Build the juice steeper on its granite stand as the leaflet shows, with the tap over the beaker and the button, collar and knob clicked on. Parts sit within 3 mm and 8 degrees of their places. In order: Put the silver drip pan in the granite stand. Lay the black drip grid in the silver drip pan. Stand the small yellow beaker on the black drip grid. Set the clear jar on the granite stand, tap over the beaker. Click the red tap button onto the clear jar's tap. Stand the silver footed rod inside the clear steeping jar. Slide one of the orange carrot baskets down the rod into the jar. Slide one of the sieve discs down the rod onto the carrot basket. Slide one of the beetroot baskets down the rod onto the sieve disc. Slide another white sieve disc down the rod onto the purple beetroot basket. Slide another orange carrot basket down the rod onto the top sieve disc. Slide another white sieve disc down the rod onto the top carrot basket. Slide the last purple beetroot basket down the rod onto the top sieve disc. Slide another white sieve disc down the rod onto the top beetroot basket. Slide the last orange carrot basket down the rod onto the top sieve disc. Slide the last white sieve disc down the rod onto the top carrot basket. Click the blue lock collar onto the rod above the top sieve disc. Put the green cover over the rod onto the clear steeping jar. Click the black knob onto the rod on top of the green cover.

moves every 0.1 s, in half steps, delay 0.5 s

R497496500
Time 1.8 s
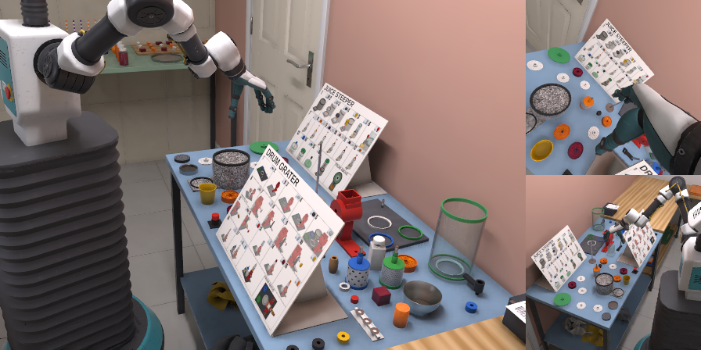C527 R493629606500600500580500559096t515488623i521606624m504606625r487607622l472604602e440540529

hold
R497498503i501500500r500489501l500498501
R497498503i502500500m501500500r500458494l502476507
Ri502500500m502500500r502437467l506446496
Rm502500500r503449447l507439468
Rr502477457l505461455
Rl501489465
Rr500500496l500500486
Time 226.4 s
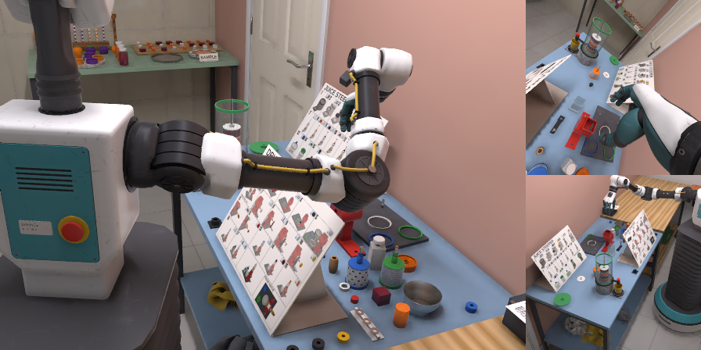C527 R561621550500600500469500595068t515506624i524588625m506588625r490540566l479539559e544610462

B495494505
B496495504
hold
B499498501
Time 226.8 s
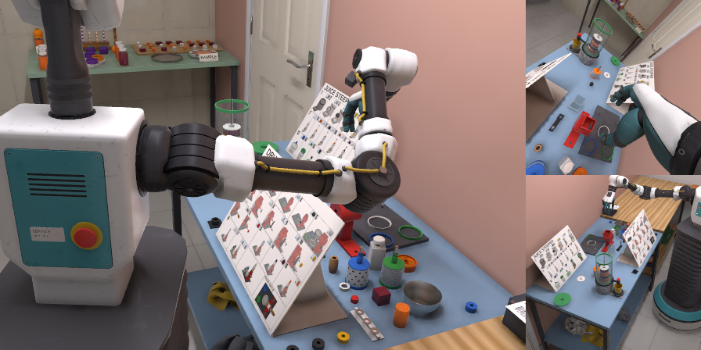C527 R563622550500600500466500594068t515506624i524588625m506588625r490540566l479539559e549610462

hold
hold
hold
hold
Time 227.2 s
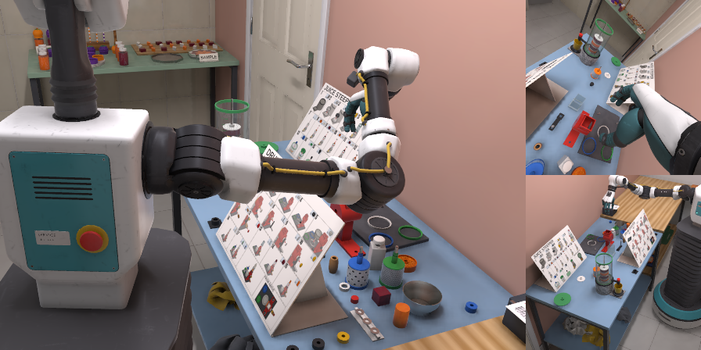C527 R563621550500600500465500594068t515506624i524588625m506588625r490540566l479539559e551610461

R513506496
R528520495500502500500
R547542497500506500500
R557562498500510500500
R562578498500514500500
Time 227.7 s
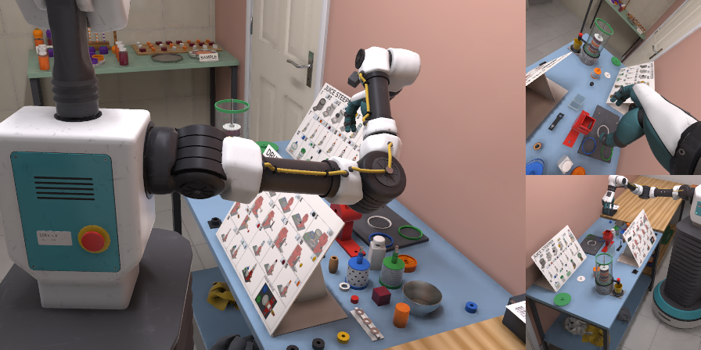C527 R564621550500600500465500594068t515506624i524588625m506588625r490540566l479539559e552610461

R562586498501518499500
R561590494501522499500
R558592488501524499500
R554592481501526499500
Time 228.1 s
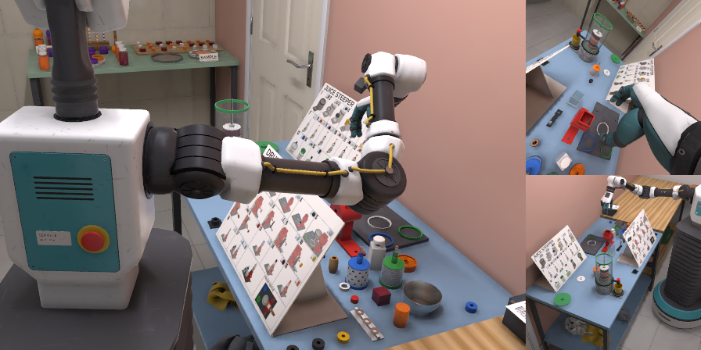C527 R569626550500600500467500594068t515506624i524588625m506588625r490540566l479539559e552610461

R549594473500526497500
R543592461499526499500
R538592453500526500500
R531588445501524499500
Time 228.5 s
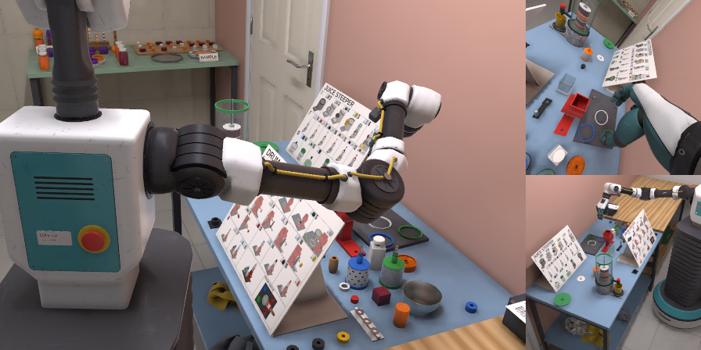C527 R583644550499600500478500598068t515506624i524588625m506588625r490540566l479539559e551614459

R524586438501522499500
R514580437500516500500
R510568444499512499500
R502554459499508499500
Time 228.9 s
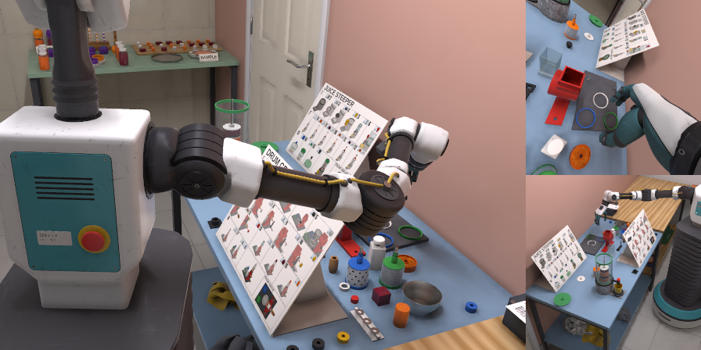C527 R594665545500600500497500600068t515506624i524588625m506588625r490540566l479539559e551618455

R499538476
R496518490
R496504496
hold
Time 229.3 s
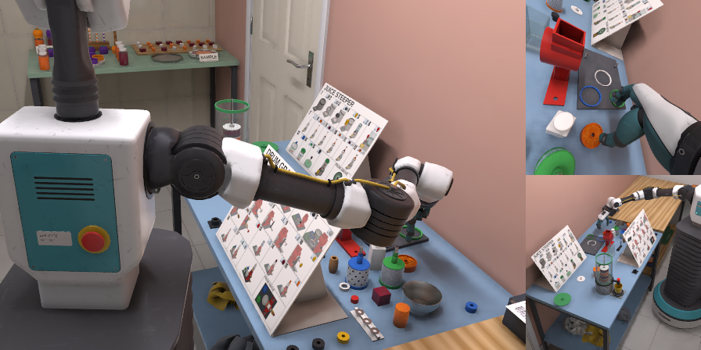C527 R600683533499600500512500599068t515506624i524588625m506588625r490540566l479539559e553616445

hold
hold
hold
R496494499
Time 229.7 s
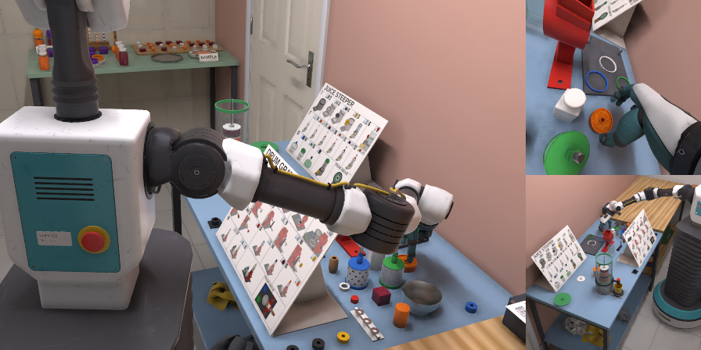C527 R601693527500600500516500599068t515506624i524588625m506588625r490540566l479539559e552618442

R496492499
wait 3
R497510497
R496524496503500500500
R494532497
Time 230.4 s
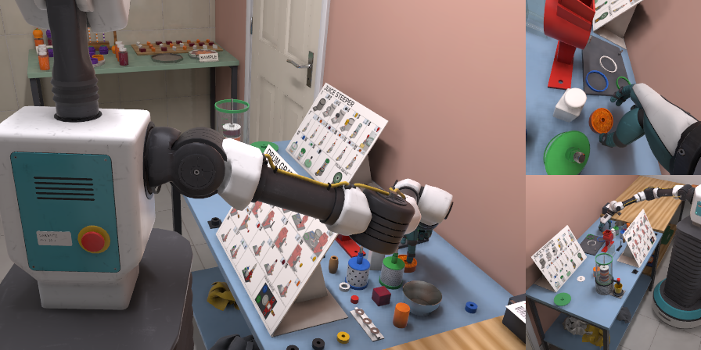C527 R601693527500600500515500599068t515506624i524588625m506588625r490540566l479539559e552618442

R496530499
R496526499
R497518497
R497508497
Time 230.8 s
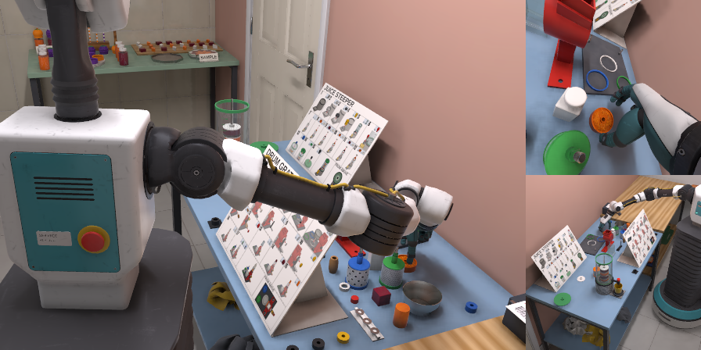C527 R601694527500600500515500599068t515506624i524588625m506588625r490540566l479539559e552619443

hold
R496496499
hold
Rt500505500i500495500m500495500
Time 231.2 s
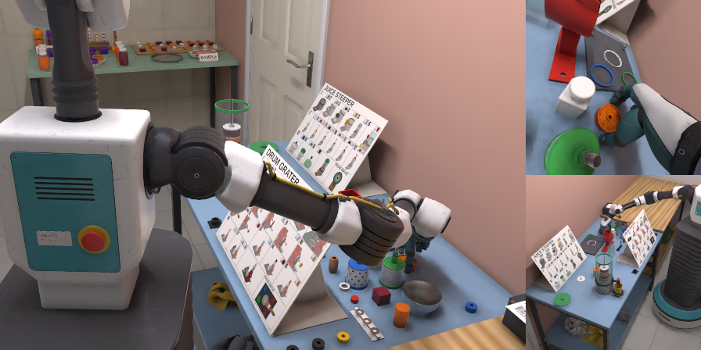C527 R600701527500600501515499599068t515506624i524588625m506588625r490540566l479539559e549626445

hold
Rt500505500i500495500m500495500
Rt500505500i500495500m500495500
Ri500495500m500495500
Rt500504500i500495500m500495500
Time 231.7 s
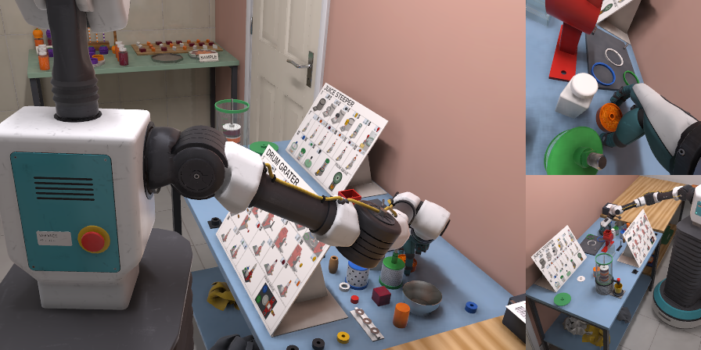C527 R600702527500600501515499599067t515506624i524588625m506588625r490540566l479539559e548627445

Rt499500500i500499500m500499500
Rt500506500i500498500m500498500r500500499l500500499
Rt501512499i499496500m500496499r500500497l500500498
Rt501516498i499494499m500494498l501500497
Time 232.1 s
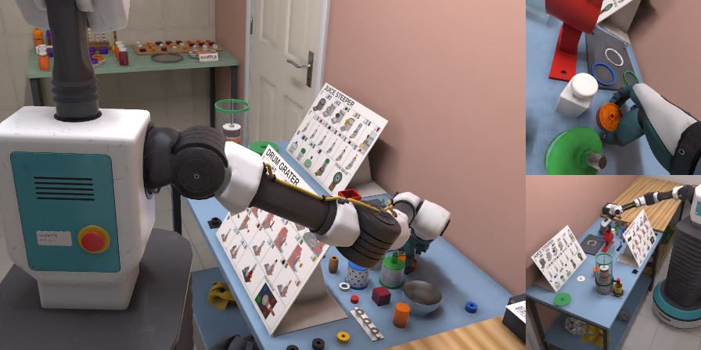C527 R600702527500600501515499599054t515512624i524581625m506581626r490540566l479539559e548627445

Rt501514498m500493498r500500497
Rt501515498i500491499m500491498r500500497l501501497
R497492500r500500497
R496478499r500500497l500500498
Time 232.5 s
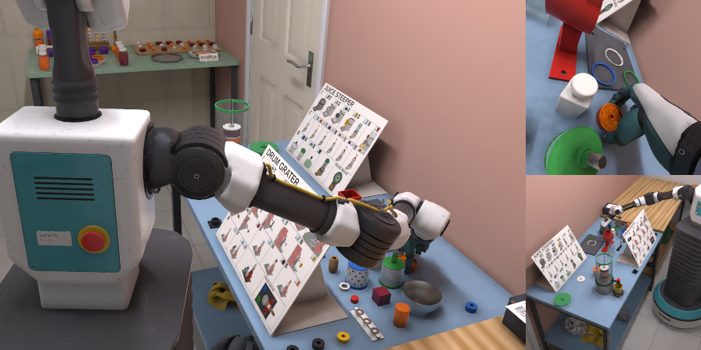C527 R600702527500600501515499599053t515512625i524580626m506580626r490540566l479539559e548627445

R497458500i499492499r500500497l500500498
R499436501499496499500
R500420508500490500500
R501406521500482500500r499501498l500501498
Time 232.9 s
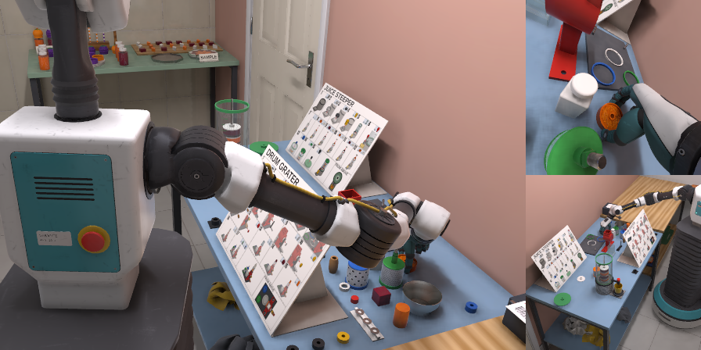C527 R600702527500600501515499599050t515514624i524579625m506580625r491540562l479539555e548627445

R501400535500476500500
R489398544500476500500
R471404548500476500500r500501499l500501499
R454408544500476500500
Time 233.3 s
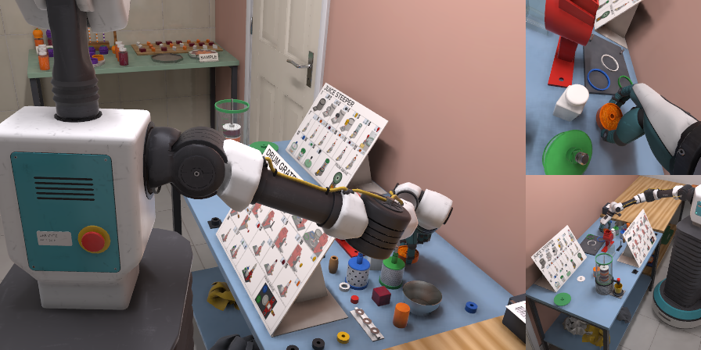C527 R601693528500600500513500599050t515514624i524579625m506579625r491540559l479540553e551621443

R438414540500476500500
R426422535500476500500r500502499
R416430531500476500500
R409440527500476500500
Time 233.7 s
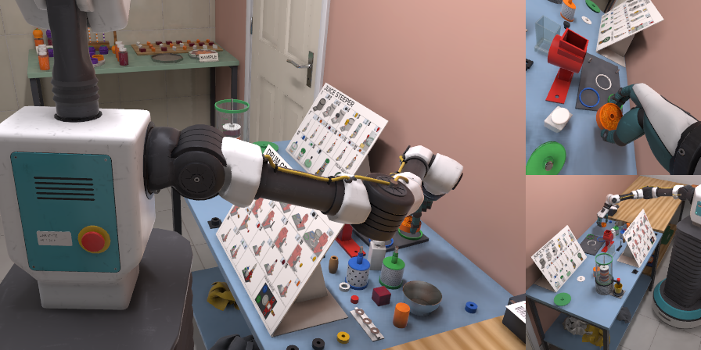C527 R600674536500600500498500600050t515514624i524579625m506579625r490541557l479541551e553615448

R405448522500474500500
R406460515500476500500
R415472513500478503500
R435486507500484503500
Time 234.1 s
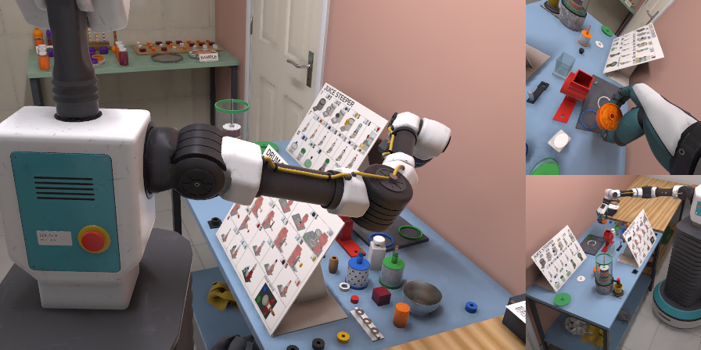C527 R587657545500600500480500598050t515514624i524579625m506579625r490542556l478541551e553613452

R455498505501488501500
R477502500500494500500
hold
hold
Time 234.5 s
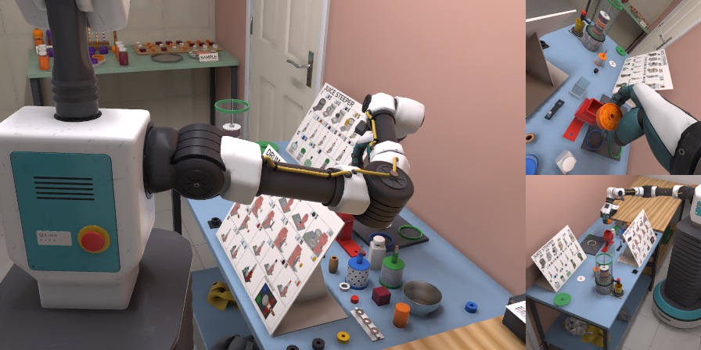C527 R569648549501600500463500593050t515514624i524579625m506579625r490543556l478541551e553611452

hold
hold
hold
R499498499
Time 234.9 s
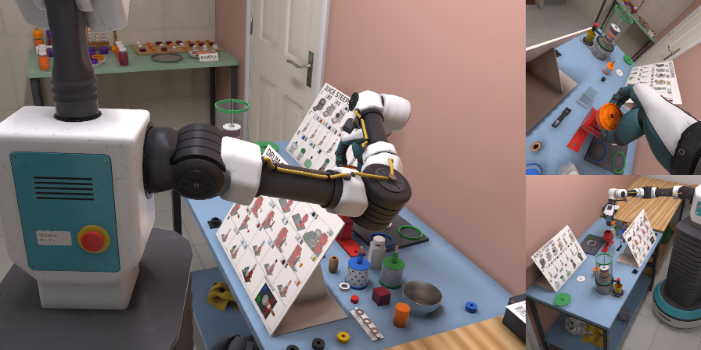C527 R561648550500600500456500590050t515514624i524579625m506579625r490543556l478541551e553613453

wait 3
B501501500
B505503499
B510506497
B515509494
B521512493
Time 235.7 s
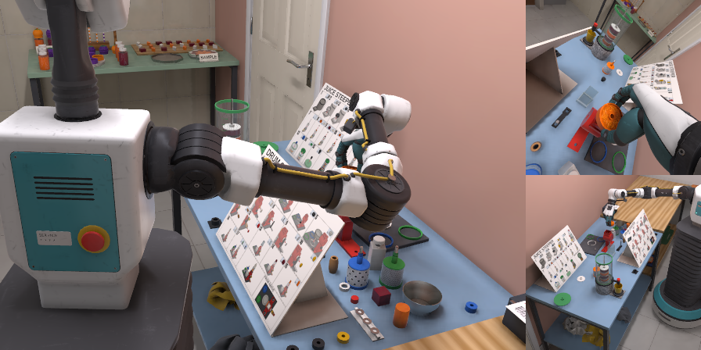C527 R561648550500600500457500590050t515514624i524579625m506579625r490543556l478541551e553613453

B526515492
B531517490
B535520488
B539522487
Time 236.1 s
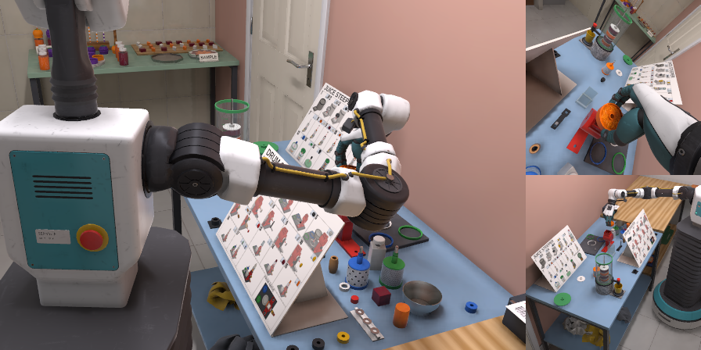C527 R560648551500600500457500590050t515514624i524579625m506579625r490543556l478541551e552613455

B543525487
B546526485
B548528484
B551529484
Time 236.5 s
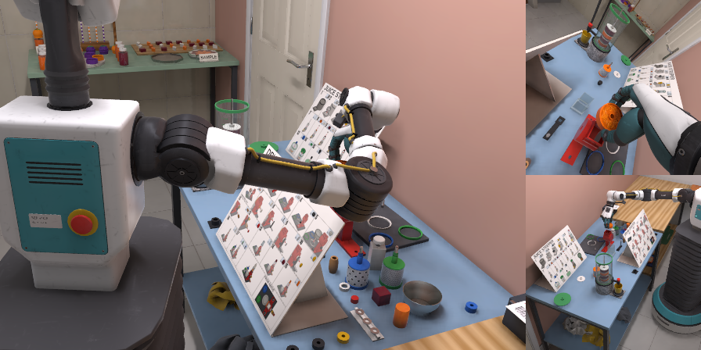C527 R557648559500600500459500591050t515514624i524579625m506579625r490543556l478541551e546613462

B553530483
B554531483
B554531482
B556531482
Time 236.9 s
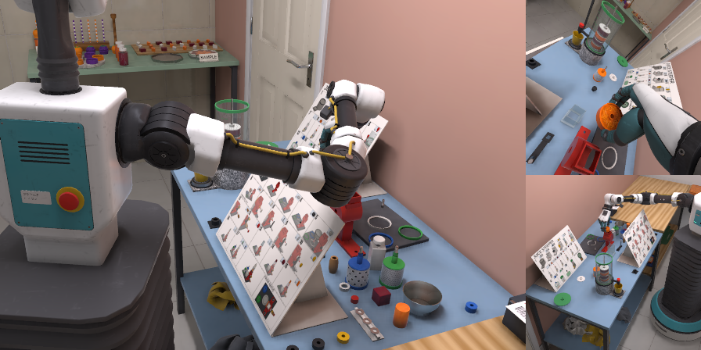C527 R551648572500600500463500593050t515514624i524579625m506579625r490543556l478541551e537613475

B555531482
B553530483
B552529484
B550528484
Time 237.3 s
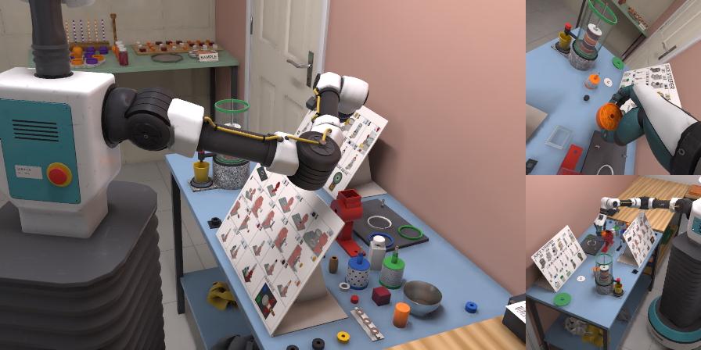C527 R546648588500600500468500595050t515514624i524579625m506579625r490543556l478541551e527613491

B546527485
B544525485
B540523487
B536520489
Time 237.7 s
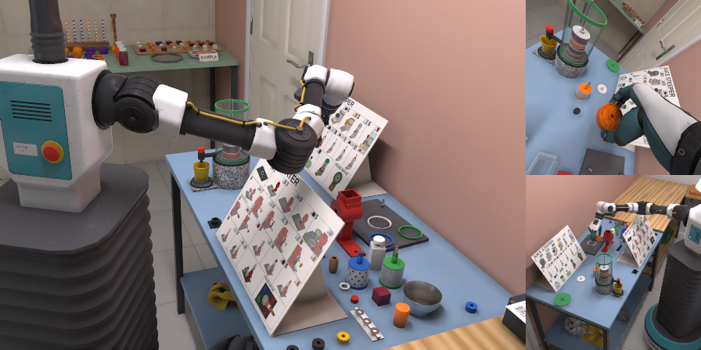C527 R541648605500600500473500596050t515514624i524579625m506579625r490543556l478541551e517613509

B532518490
Rt502515498m500492499 B527516491
B522513492
B517510495
